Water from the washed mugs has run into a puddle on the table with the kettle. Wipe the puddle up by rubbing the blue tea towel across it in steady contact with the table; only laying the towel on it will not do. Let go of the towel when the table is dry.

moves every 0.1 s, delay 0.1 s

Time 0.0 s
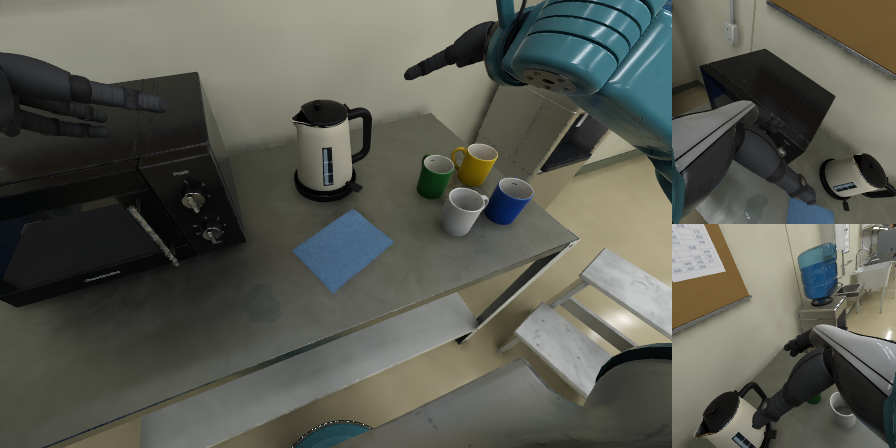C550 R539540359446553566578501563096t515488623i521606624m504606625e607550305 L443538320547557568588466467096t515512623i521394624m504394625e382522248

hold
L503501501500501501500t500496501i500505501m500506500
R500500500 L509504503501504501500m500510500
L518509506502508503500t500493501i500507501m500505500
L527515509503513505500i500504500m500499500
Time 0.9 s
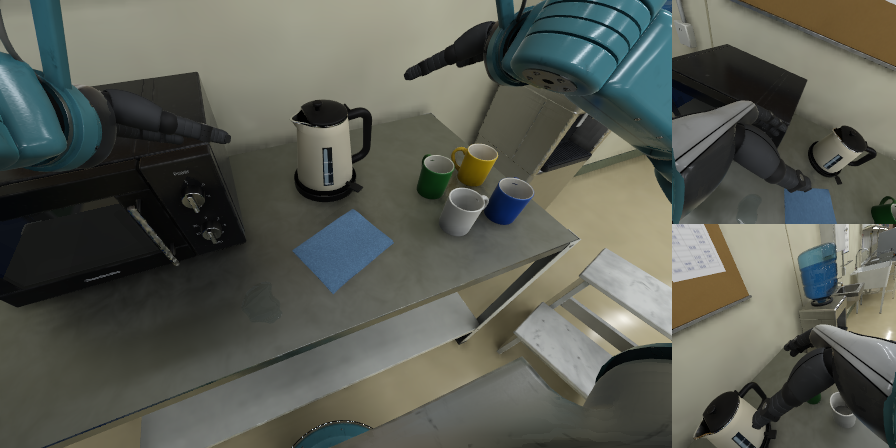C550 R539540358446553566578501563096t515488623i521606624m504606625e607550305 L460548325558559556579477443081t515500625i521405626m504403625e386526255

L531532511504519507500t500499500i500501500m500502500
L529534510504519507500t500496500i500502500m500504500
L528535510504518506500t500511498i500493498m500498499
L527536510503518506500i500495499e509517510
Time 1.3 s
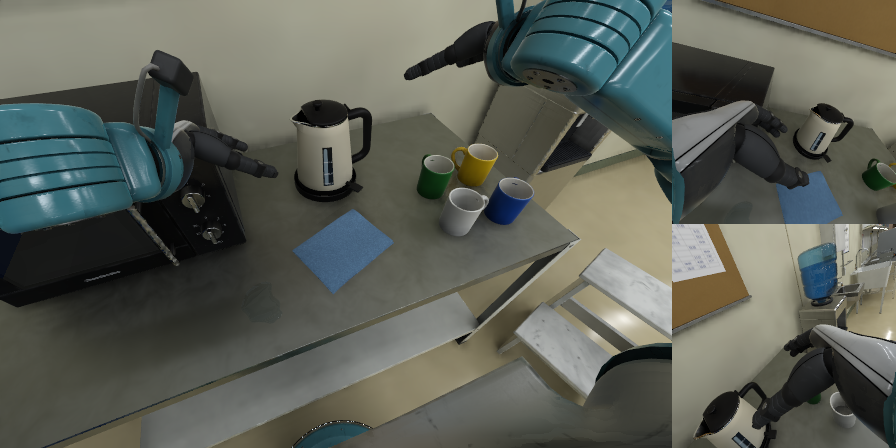C550 R539540358446553566578501563096t515488623i521606624m504606625e607550305 L473562329566562543562488423070t515494626i521409626m504407625e390534261

L525537510504518507500m500497500e509516509
L524538509504519507500e509517508
L523539508504519506500e510518508
L522539508504518506500
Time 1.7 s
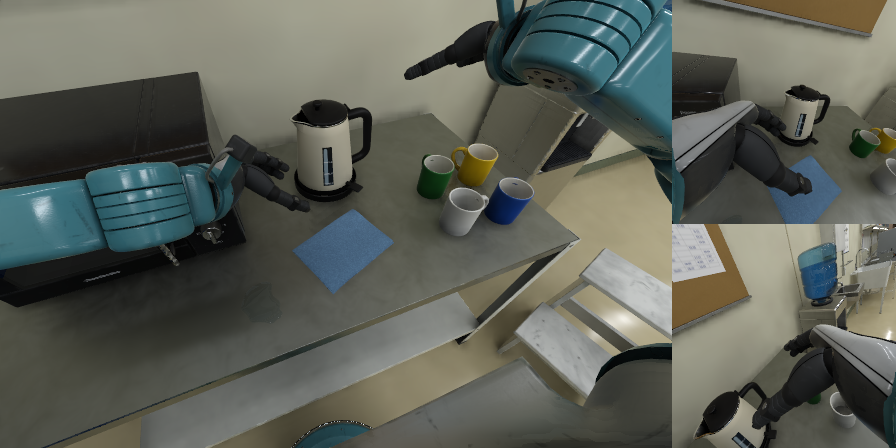C550 R539540358446553566578501563096t515488623i521606624m504606625e607550305 L484577332569567528540497409083t515502624i521404625m504404625e394541265

L521540509504518506500
L519540508503518507500
L518541508503518507500
L518541507504518506500
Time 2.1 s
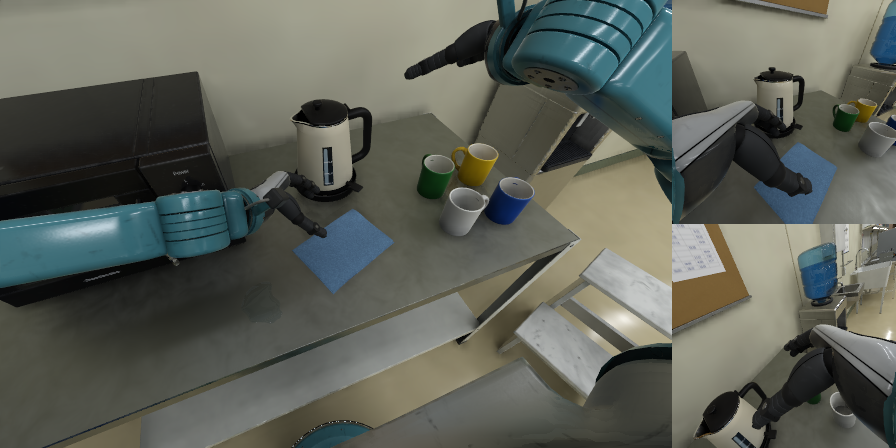C550 R539540358446553566578501563096t515488623i521606624m504606625e607550305 L492594334568572513515504401084t515503624i521404625m504404625e399548269

L517542507504518506500
L516542506504518507500
L514537506503516506500e525506512
L511531505502513505500e522506509
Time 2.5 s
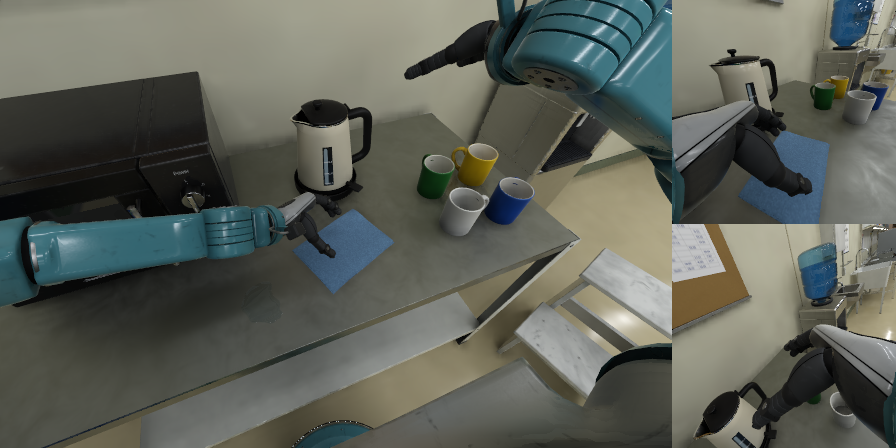C550 R539540358446553566578501563096t515488623i521606624m504606625e607550305 L500611336563578500488510401084t515503624i521404625m504404625e408551274

L506520503502508503500
hold
L500502500
L500500500500500500500
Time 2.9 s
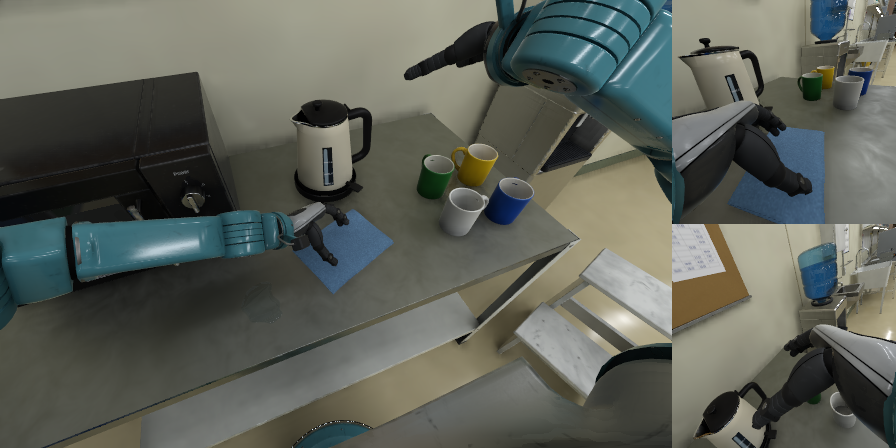C550 R539540358446553566578501563096t515488623i521606624m504606625e607550305 L502619337560580496478512403084t515503624i521404625m504404625e415553276

hold
hold
L502505506
L504511512
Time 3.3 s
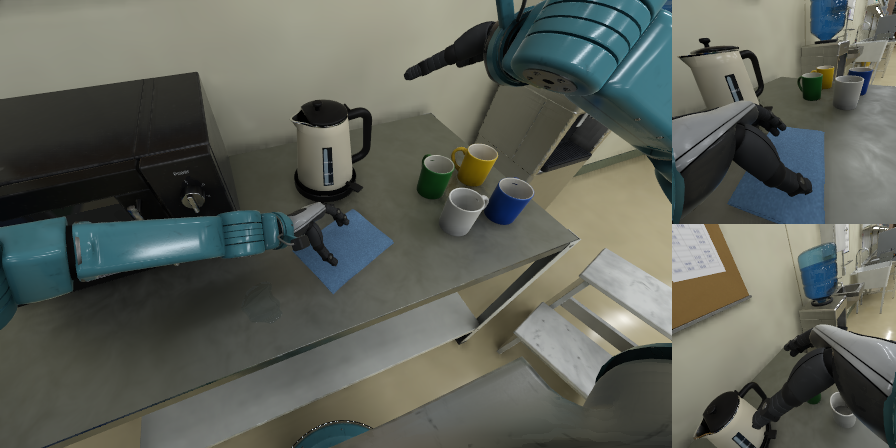C550 R539540358446553566578501563096t515488623i521606624m504606625e607550305 L502619338560580496478511403084t515503624i521404625m504404625e415553276

L506517517
L506521519
L505520516500499500500
L504518511
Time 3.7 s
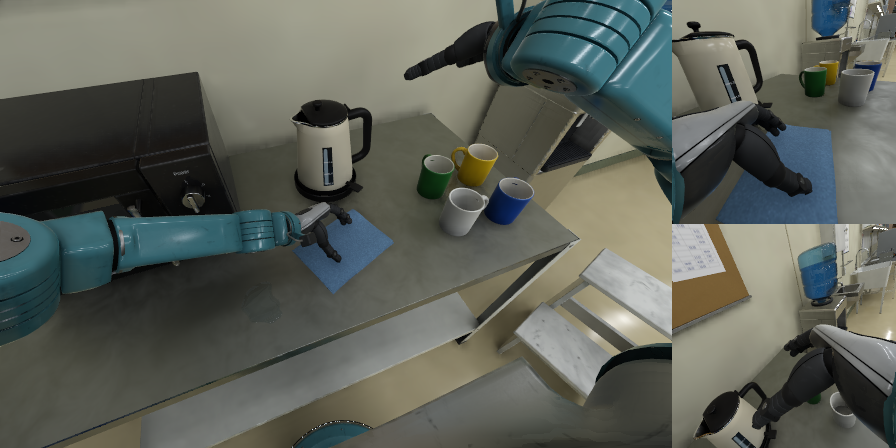C550 R539540358446553566578501563096t515488623i521606624m504606625e607550305 L504626344560580495477511403084t515503624i521404625m504404625e424554279

L502514507
L501511504
L500509502
L500508501
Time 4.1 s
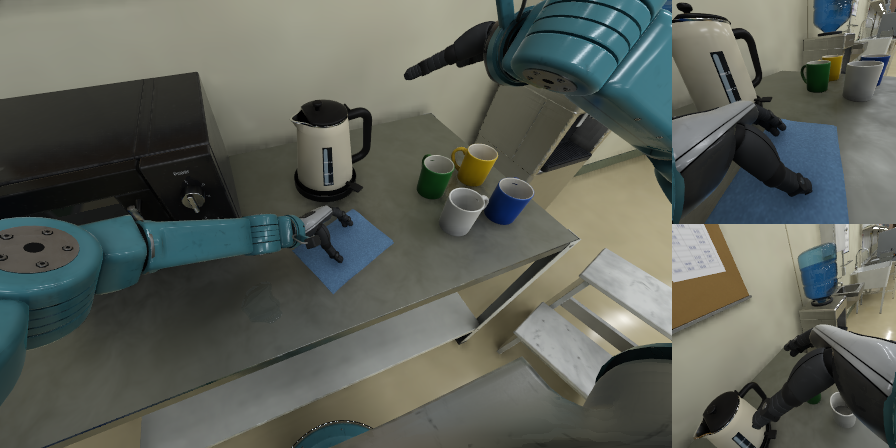C550 R539540358446553566578501563096t515488623i521606624m504606625e607550305 L505632347560580496478511403084t515503624i521404625m504404625e431557280

hold
hold
hold
L500502499t499496500i500502500m500503500
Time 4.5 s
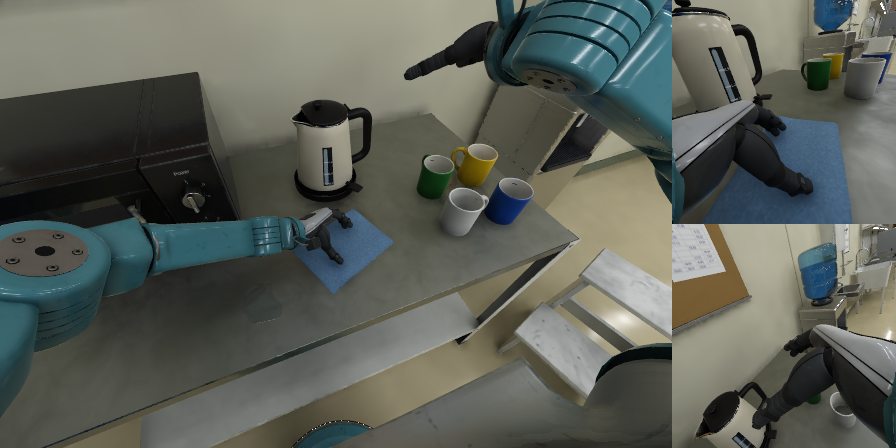C550 R539540359446553566578501563096t515488623i521606624m504606625e607550305 L505633347560580496478511403084t516503624i521404625m504404625e432559280

L500503499t499494500i500505500m500505500
L499503499t499494500m500505500
Lt498493500i500504500m500505500
L499502500t497493500i500505500m500505500
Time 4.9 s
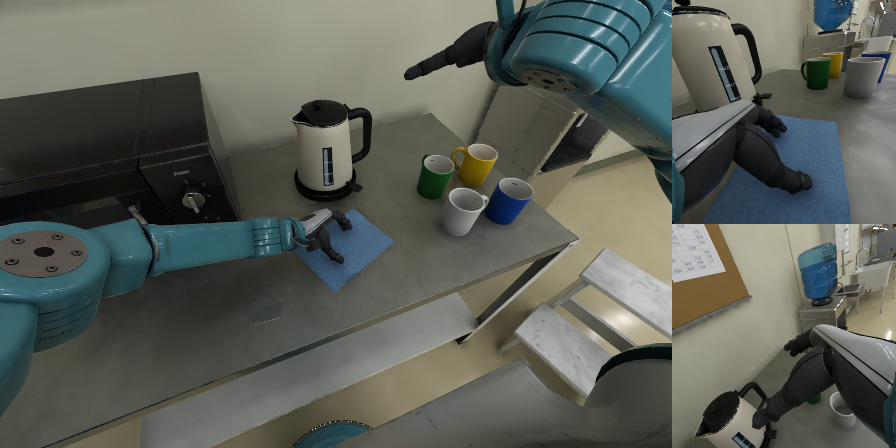C550 R539540359446553566578501563096t515488623i521606624m504606625e607550305 L505633347560580496478511403075t518498624i521409625m504409625e432559280

L499502500t497493500m500505500
L498502500t497494500i500505500m500505500
L498502500t497494500i500505500m500505500
L498502500t497495500i500505500m500505500
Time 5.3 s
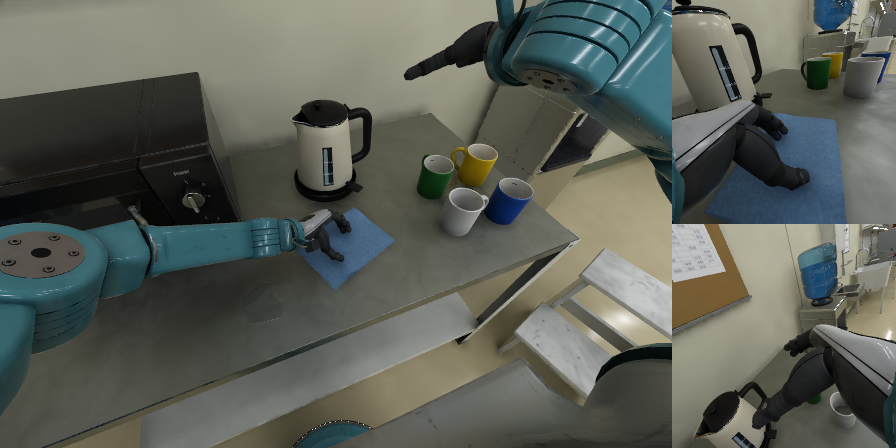C550 R539540359446553566578501563096t515488623i521606624m504606625e607550305 L504634347560580496478511403062t518492624i521415625m504415625e431559280

Lt497495500i500505500m500505500
L499502499t497495500i500505500m500505500
L498502499t497495500i500505500m500505500
Li500505500m500505500
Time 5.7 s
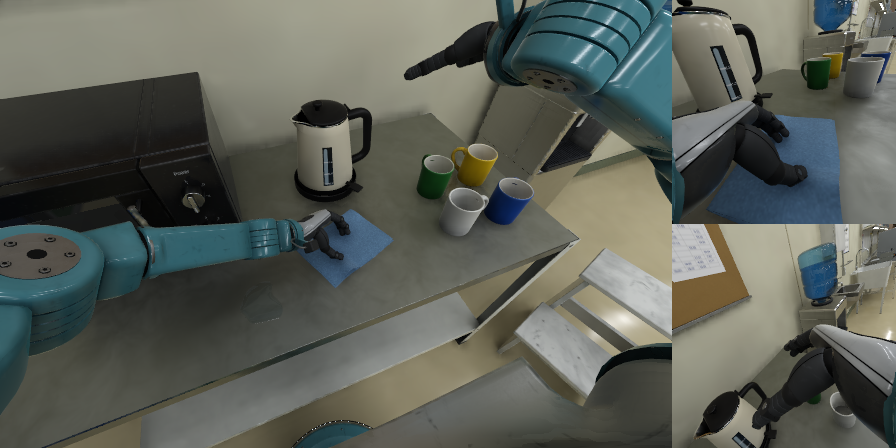C550 R539540359446553566578501563096t515488623i521606624m504606625e607550305 L504634346560580496478511403050t517486624i521422625m504421625e430560280

L498502500t498496500i500505500m500505500
L498502499t498496500i500505500m500505500
Lt498496500i500505500m499505500
L498502499t498496500i500505500m499505500
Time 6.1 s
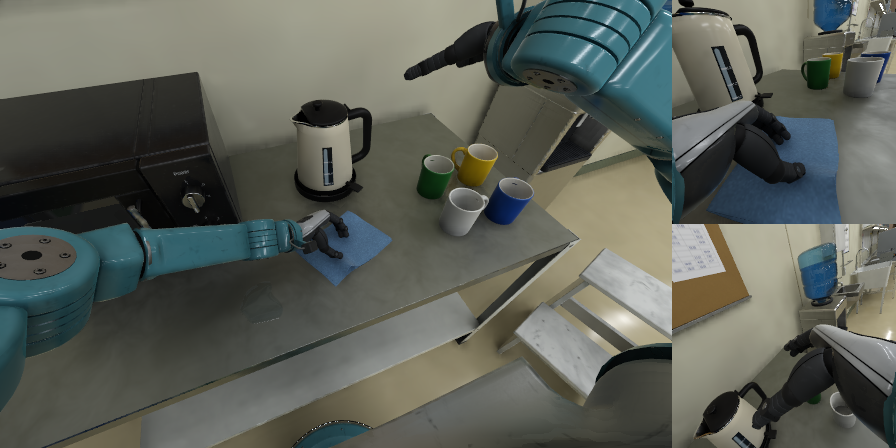C550 R539540359446553566578501563096t515488623i521606624m504606625e607550305 L503633346560580496478511403041t517483624i521427625m505425625e429560279

Lt498496500i500505500m499505500
L498502499t499496500i500506500m500505500
Lt499496500i500506500m500505500
L499503498t499495500i500506500m500505500
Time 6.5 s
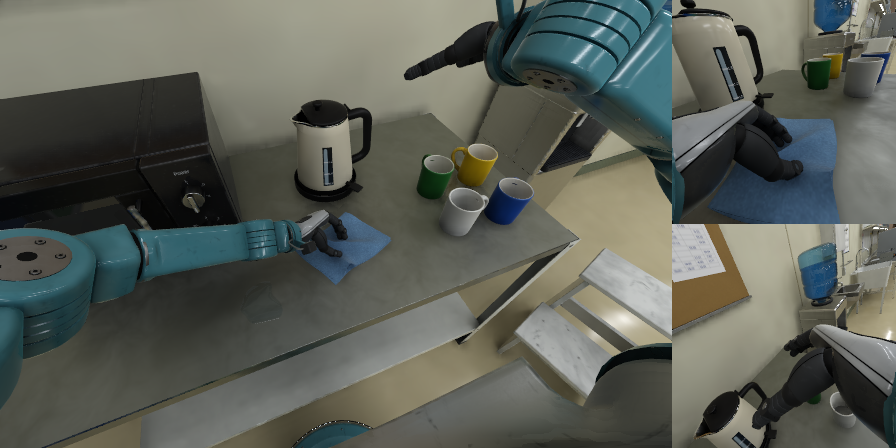C550 R539540359446553566578501563096t515488623i521606624m504606625e607550305 L503633346560580496478512403031t516479624i521434626m504429625e428560279

L499503498t499495500i500506500m500505500
L498503498t500495500i500506500m500505500
Lt500495500i500506500m499505500
Lt500495500i500506500m499505500
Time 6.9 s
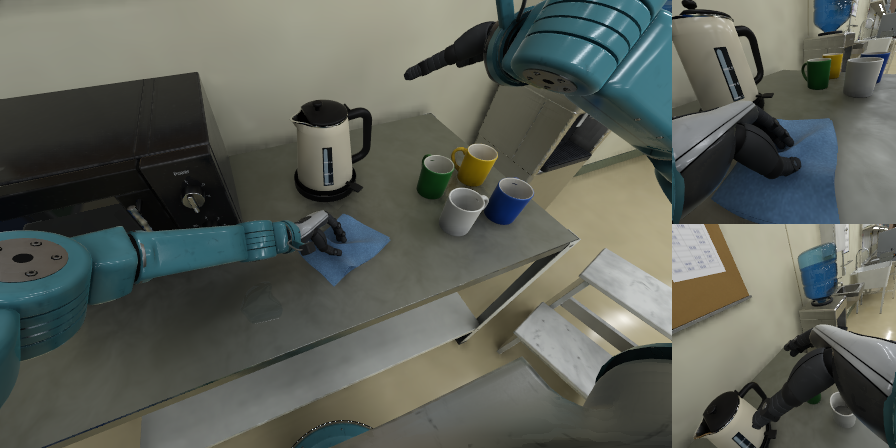C550 R539540359446553566578501563096t515488623i521606624m504606625e607550305 L502633345560580496478512403020t515473625i521442626m505434625e428560279

L499503499t500495500i500506500m499505500
Lt500494500i500507499m500505500
Lt500494500i500507499m499500500
Lt499494500i500505499m500499500
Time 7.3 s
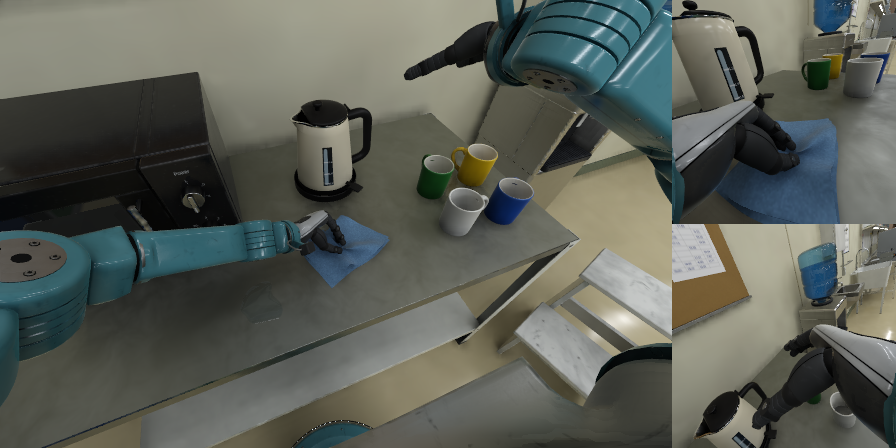C550 R539540359446553566578501563096t515488623i521606624m504606625e607550305 L502633345560580496478512403008t516467625i521449626m504439625e427560279

Lt499494500
Lt499493499
L498503498t500492499i500503499
L494503494t500493498
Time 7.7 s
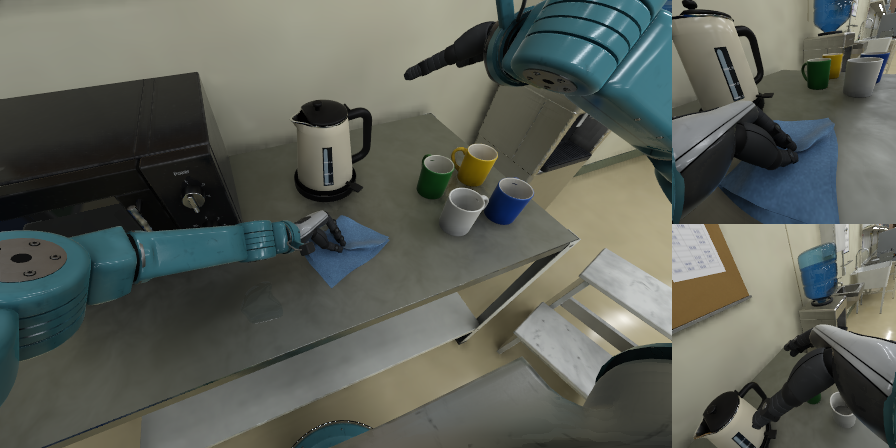C550 R539540359446553566578501563096t515488623i521606624m504606625e607550305 L502633345560580496478512403005t515463625i521449626m505438625e427560279

L489503488499499501500t502479492i498514494m500506498
L483503479499498501500t503467484i497523489m500511496
L477503472500498501500t505461479i496527486m500512495
L470502466500498501500e454524467
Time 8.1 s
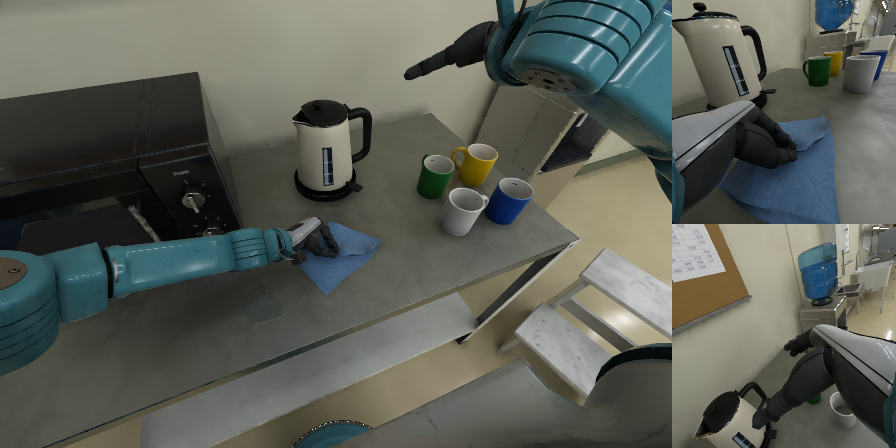C550 R539540359446553566578501563096t515488623i521606624m504606625e607550305 L497633339559581497480511403000t514460624i521449626m505444623e419563275

L467502463500498501500
L465501461500498502500i496527485
L465501460500497502500e461517456
L466502460499497501500e465518451
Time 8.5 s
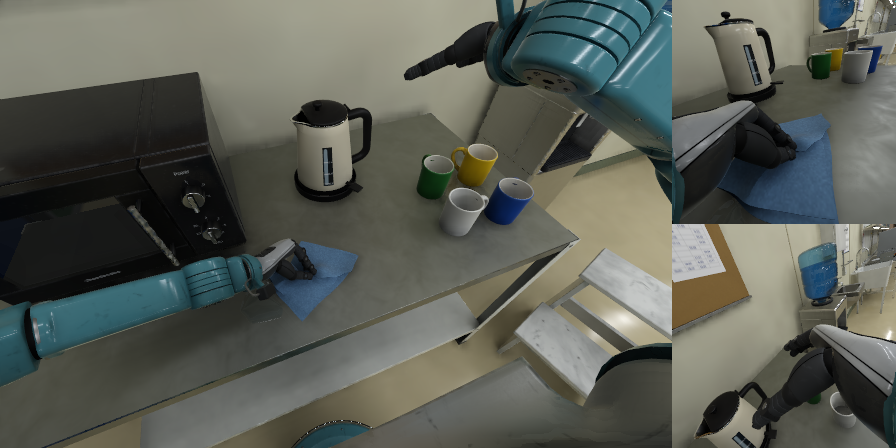C550 R539540359446553566578501563096t515488623i521606624m504606625e607550305 L484634324557582500483512402000t514458624i522449626m504446621e401571261

L466502460499497501500e470516449
L466501461499497501500m500504499e474510448
L466501463500497502500e477506449
L467502467500496502500e481503453
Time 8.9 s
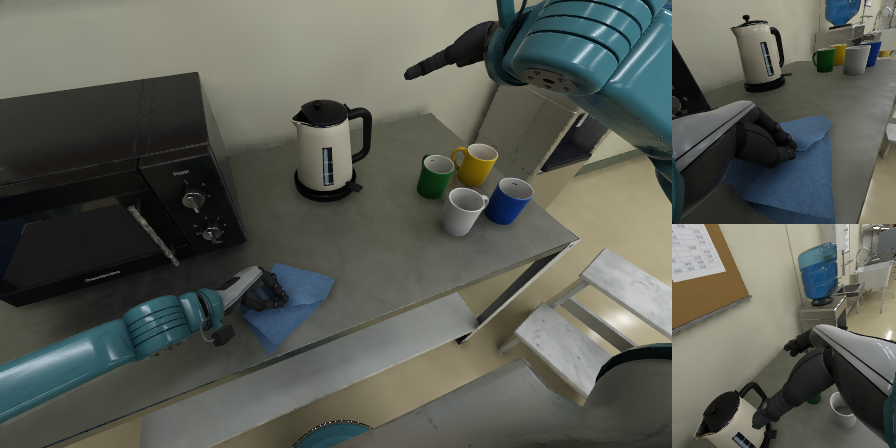C550 R539540358446553566578501563096t515488623i521606624m504606625e607550305 L470633309556583502487511401000t514458624i522448626m504446622e388578240

L468502474500495501500e484499459
L465502485499494500500e487494468
L467502499499495500500i495529485
L480502517
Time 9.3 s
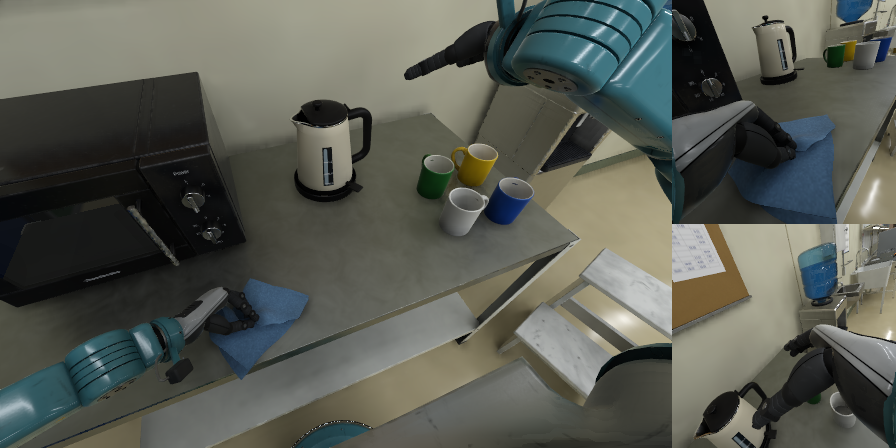C550 R539540358446553566578501563096t515488623i521606624m504606625e607550305 L457633300555583506494511401000t514458624i522448626m504446622e381577224

L496502530500499500500
L512502533500501499500t506463480m500504498
L523502529500503499500
L531502520500504500500
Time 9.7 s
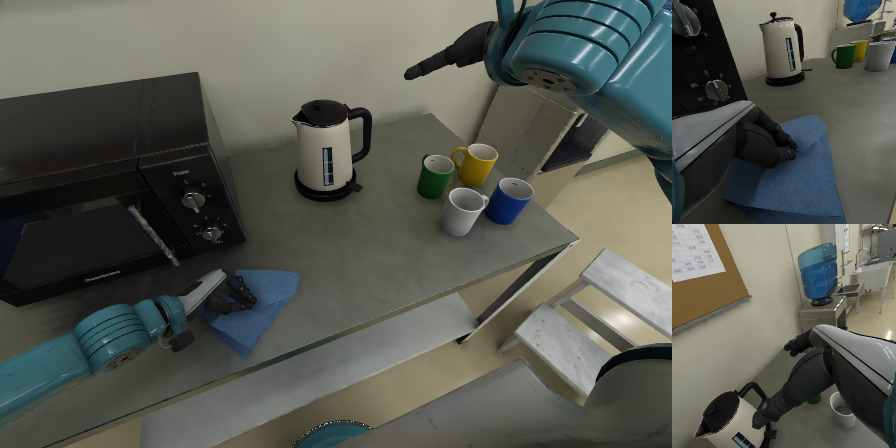C550 R539540358446553566578501563096t515488623i521606624m504606625e607550305 L457634311556582506494511401000t514458624i522449626m504447622e382576230

L533502508500504500500
L525502490500504501500
L512502475
L494502468499500501500
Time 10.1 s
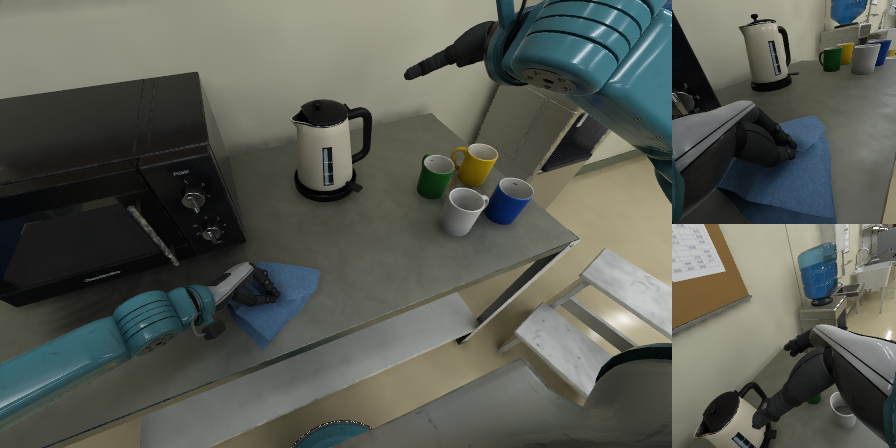C550 R539540358446553566578501563096t515488623i521606624m504606625e607550305 L468633311556583503488511401000t514458624i522449626m504447622e387579237

L480502469499498501500
L470502475499496501500
L467502485500494500500
L471502503500494500500
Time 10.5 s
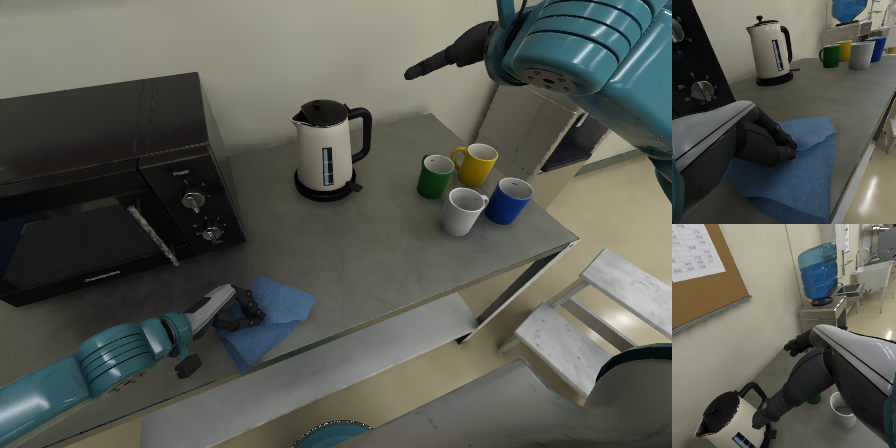C550 R539540358446553566578501563096t515488623i521606624m504606625e607550305 L460633301555583505492511401000t514458624i522449626m504447622e382579226

L480502519499496500500
L496502530499499500500
L512502533500502499500
L526502531500503499500
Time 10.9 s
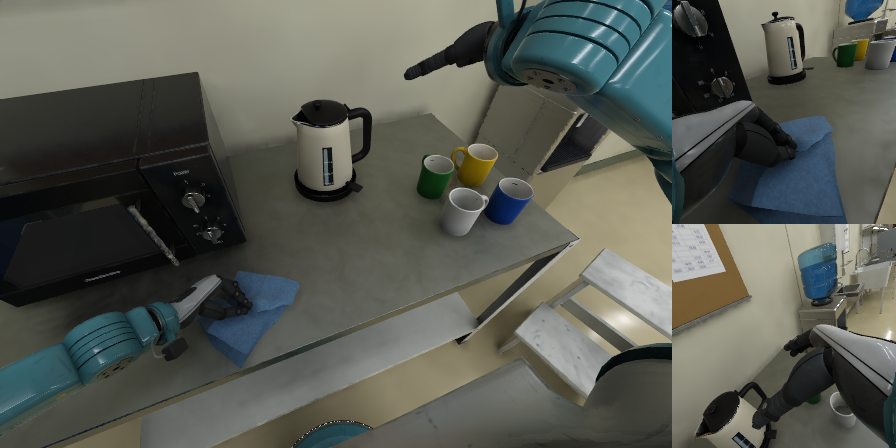C550 R539540358446553566578501563096t515488623i521606624m504606625e607550305 L455634309556583506495511401000t514458624i522449626m504447622e381576227

L533502530500504500500
L539502531500505499500e525503542
L541502532500505499500
L542502532500504499500
